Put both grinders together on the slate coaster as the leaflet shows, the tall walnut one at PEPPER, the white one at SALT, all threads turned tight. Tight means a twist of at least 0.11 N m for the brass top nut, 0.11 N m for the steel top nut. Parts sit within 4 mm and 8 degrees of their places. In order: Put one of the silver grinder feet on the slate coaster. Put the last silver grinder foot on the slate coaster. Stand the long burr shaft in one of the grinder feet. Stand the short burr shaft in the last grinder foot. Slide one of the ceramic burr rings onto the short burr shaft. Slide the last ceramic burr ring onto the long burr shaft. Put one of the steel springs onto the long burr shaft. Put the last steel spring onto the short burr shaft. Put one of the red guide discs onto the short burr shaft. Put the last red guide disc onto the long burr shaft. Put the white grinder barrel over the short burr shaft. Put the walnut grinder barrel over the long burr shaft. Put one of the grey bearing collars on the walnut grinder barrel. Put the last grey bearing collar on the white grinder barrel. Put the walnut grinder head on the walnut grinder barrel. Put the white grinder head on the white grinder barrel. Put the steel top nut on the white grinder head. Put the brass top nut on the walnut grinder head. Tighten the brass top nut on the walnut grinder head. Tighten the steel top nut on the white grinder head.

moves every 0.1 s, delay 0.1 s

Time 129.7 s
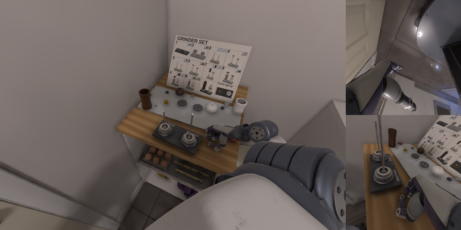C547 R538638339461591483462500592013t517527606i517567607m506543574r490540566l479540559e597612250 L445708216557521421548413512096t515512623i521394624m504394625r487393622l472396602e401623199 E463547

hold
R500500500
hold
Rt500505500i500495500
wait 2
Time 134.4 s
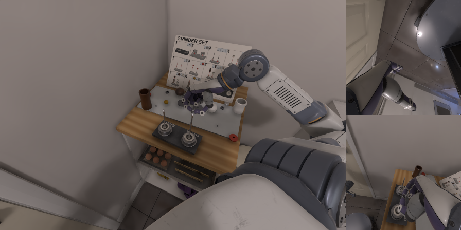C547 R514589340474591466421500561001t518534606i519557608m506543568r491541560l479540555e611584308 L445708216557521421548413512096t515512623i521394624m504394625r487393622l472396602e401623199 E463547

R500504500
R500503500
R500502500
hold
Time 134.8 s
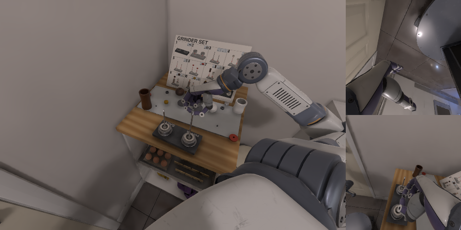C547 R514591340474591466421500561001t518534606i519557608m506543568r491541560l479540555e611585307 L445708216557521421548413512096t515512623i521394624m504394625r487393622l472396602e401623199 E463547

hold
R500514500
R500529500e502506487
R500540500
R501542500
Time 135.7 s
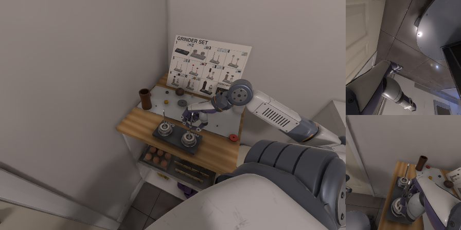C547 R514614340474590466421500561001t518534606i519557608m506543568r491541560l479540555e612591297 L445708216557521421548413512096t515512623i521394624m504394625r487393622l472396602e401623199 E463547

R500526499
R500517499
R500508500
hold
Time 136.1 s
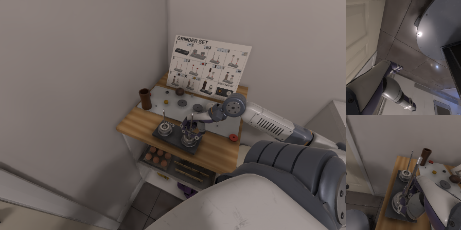C547 R514625339474590466421500561001t518534606i519557608m506543568r491541560l479540555e612592294 L445708216557521421548413512096t515512623i521394624m504394625r487393622l472396602e400623199 E463547

R500500500
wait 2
Rt500501500i500498499
Rt501500500i500499500
Rt500498500i500502500
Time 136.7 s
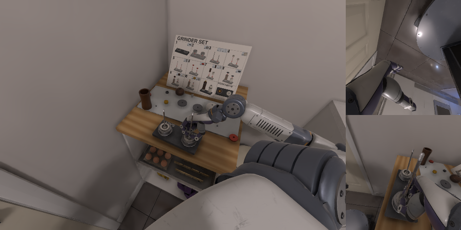C547 R514626340474591466421500561001t518534606i519557608m506543568r491541560l479540555e612592294 L445708216557521421548413512096t515512623i521394624m504394625r487393622l472396602e400623199 E463547

Rt500495501i500504500
Rt499494498i499510499m500500502r500500501l500500501
Rt500493502m500500504r500500502l500500502
Rt500497500m500500504r499500503l500500503
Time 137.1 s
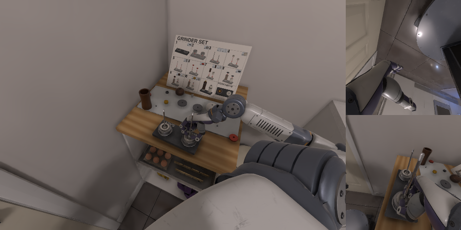C547 R514626339474591466421500561008t518529606i518562608m506543568r491541560l479540555e612592294 L445708216557521421548413512096t515512623i521394624m504394625r487393622l472396602e400623199 E463547

Ri500501500m500500504r499500503l500500502
R500493500l500500502
R500481501r500500502
R500468501
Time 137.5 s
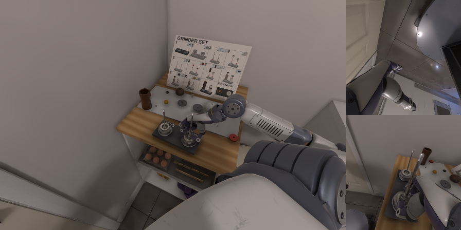C547 R514626339474591466421500561014t518526607i518567607m506543573r490541564l478540558e612592294 L445708216557521421548413512096t515512623i521394624m504394625r487393622l472396602e400623199 E463547

R500459500l501500501
R500454500r500499501
R500453500l501499501
R500453500
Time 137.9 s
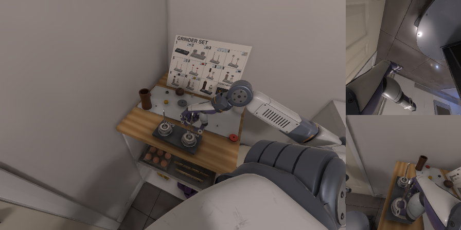C547 R514610340474591467421500561014t518526606i518567607m506543574r490541565l479540559e613590298 L445708216557521421548413512096t515512623i521394624m504394625r487393622l472396602e400623199 E463547

R500453500
R499459500
R499467500
R500479500
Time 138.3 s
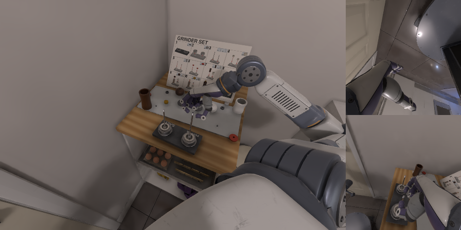C547 R514591340474591467421500561014t518526606i518567607m506543574r490540566l479539560e611585307 L445708216557521421548413512096t515512623i521394624m504394625r487393622l472396602e400623199 E463547

R500490500
hold
hold
hold
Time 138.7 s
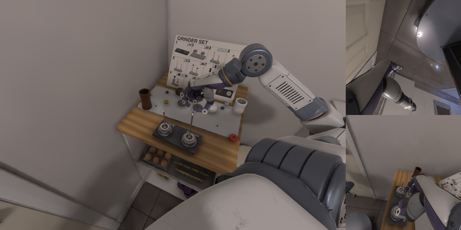C547 R514586340474591467421500561014t518526606i518567607m506543574r490540566l479539560e611582309 L445708216557521421548413512096t515512623i521394624m504394625r487393622l472396602e400623199 E463547

R503507513500505500500e502498497
R506514527500510500500
R509521538500514500500
R510524543500517500500
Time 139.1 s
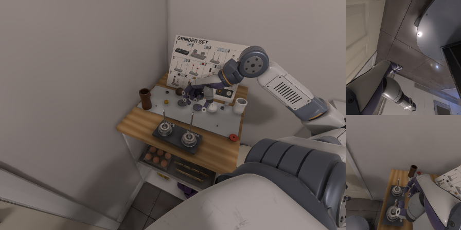C547 R515589347471591469426500568014t518526606i518567607m506543574r490540566l479539560e612582309 L445708216557521421548413512096t515512623i521394624m504394625r487393622l472396602e400623199 E463547

R511526546500518500500
R511525547500519500500
R511525547501519499500
R510525546501518499500
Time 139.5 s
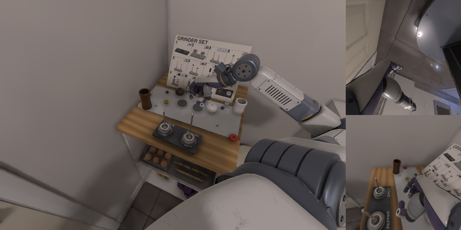C547 R519599365464590476445501584014t518526606i518567607m506543574r490540566l479539560e612583308 L445708216557521421548413512096t515512623i521394624m504394625r487393622l472396602e400623199 E463547

R510525546501518500500e499489509
R510525547501519500500
R510525546501519500500
R510525546501519500500
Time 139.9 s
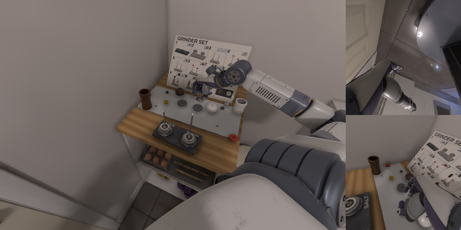C547 R523610384460591486468501595014t518526606i518567607m506543574r490540566l479539560e611579312 L445709216557521421548413512096t515512623i521394624m504394625r487393622l472396602e401623199 E463547

R510525547500519500500
R508524545500518500500
R507520538501515500500e489460528
R507516531501513499500e486444529
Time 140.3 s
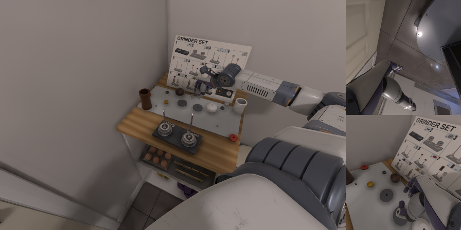C547 R527620403458590496492501600014t518526606i518567607m506543574r490540566l479539560e608570320 L445708216557521420548413512096t515512623i521394624m504394625r487393622l472396602e401623199 E463547

R507513527501511499500e476431532
R506512526501510500500e470443531
R505513525501510500500e471466525
R503511519500508500500e480488517
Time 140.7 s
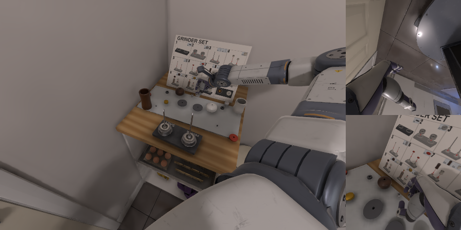C547 R529625415458591503507500600014t518526606i518567607m506543574r490540566l479539560e600546333 L445708216557521421548413512096t515512623i521394624m504394625r487393622l472396602e401623199 E463547

R502505510
R501501503
hold
hold
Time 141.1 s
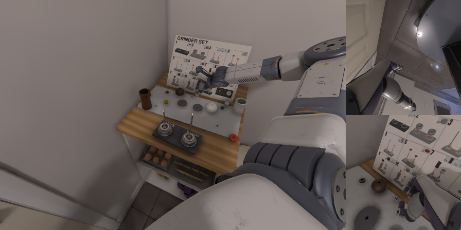C547 R530627418458591505513500599014t518526606i518567607m506543574r490540566l479539560e594543337 L444708216557521421548413512096t515512623i521394624m504394625r487393622l472396602e400623199 E463547

hold
hold
hold
R495509500
R490519501
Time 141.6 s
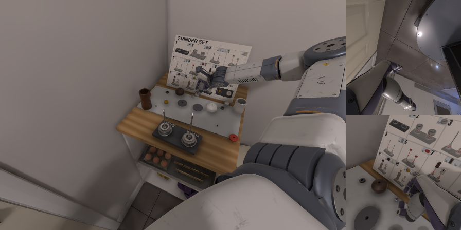C547 R530627418458591505513500599014t518526606i518567607m506543574r490540566l479539560e594543337 L445708216557521421548413512096t515512623i521394624m504394625r487393622l472396602e400623199 E463547

R488524502
R490521502
R494513501e491504507
Re496501503
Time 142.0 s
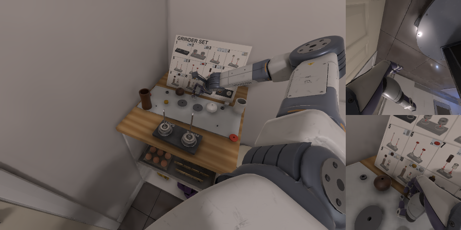C547 R526636419458591505513500599014t518526606i518567607m506543574r490540566l479539560e589545342 L445708216557521420548413512096t515512623i521394624m504394625r487393622l472396602e401623199 E463547

hold
hold
hold
Rt500505500i500495500
hold
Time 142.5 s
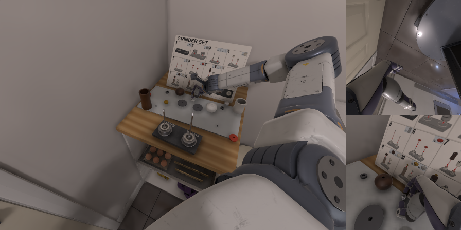C547 R525637419458591505513500599014t518526606i518567607m506543574r490540566l479539560e587545343 L445708216557521421548413512096t515512623i521394624m504394625r487393622l472396602e401623199 E463547

hold
Rt500502500i501495500
hold
Rt500502500i500495500
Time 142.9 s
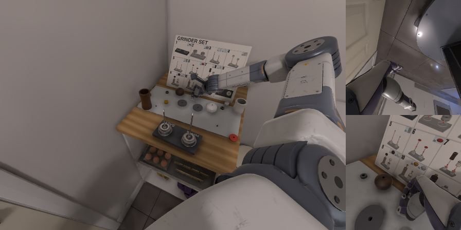C547 R525637419458591505513500599007t518531606i518562607m506543574r490540566l479539560e587545343 L445708216557521421548413512096t515512623i521394624m504394625r487393622l472396602e401623199 E463547

Rt500503500i500495500
Rt500503500i500495500
Rt500500499i500499499l500500499
Rt500501498i500499498m500500497r500500498l500500498
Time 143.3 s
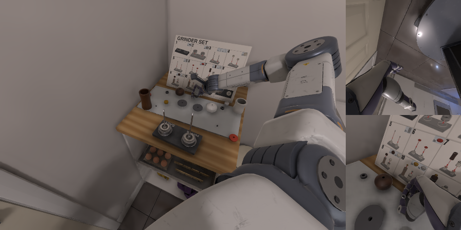C547 R525637419458591505513500599002t517533607i518557608m506543574r490540566l479539560e587545343 L445708216557521421548413512096t515512623i521394624m504394625r487393622l472396602e401623199 E463547

Rt501504498i501497498r500500497l500500497
Rt500504499m500500497r500500497
Rm500500497r500500497l501501498
Rm500500497r500501498l501501498
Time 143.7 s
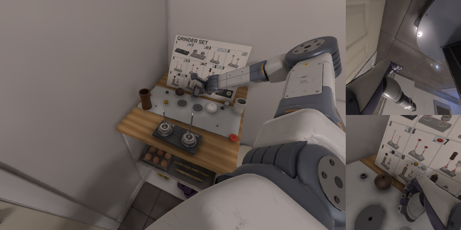C547 R525637419458591505513500599002t518533606i519557608m507543571r490540563l479539557e587545343 L445708216557521421548413512096t515512623i521394624m504394625r487393622l472396602e401623199 E463547

Rr500501498
R500498499l500501498
R498485497500499500500e501486497
R496470493500497500500
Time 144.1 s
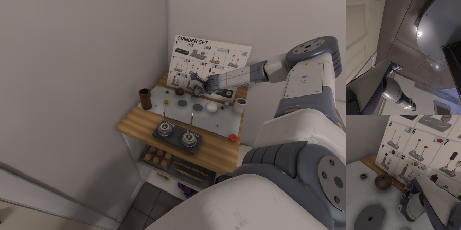C547 R525637419458591505513500599002t517534607i519557608m507543568r490540561l479540555e588545343 L445708216557521421548413512096t515512623i521394624m504394625r487393622l472396602e401623199 E463547

R488460483500490500500
R482460471500484500500
R478461465500480500500e493451489
R478463464500479500500
